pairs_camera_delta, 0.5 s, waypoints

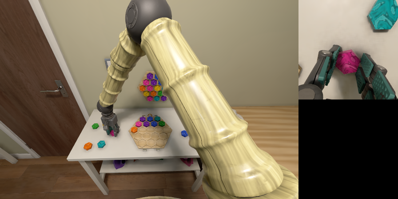R -246 218 772, 0 80 60, -96 -16 22, 43. Base. Head -13 36. Camera 660, 0 -81 -59

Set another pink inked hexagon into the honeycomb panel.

position x=+12 y=-25 z=-17 rotation rx=+0.0 ry=-2.1 rz=-1.5 grip=-8 | base forward=+0 left=+0 turn_left=+0.0
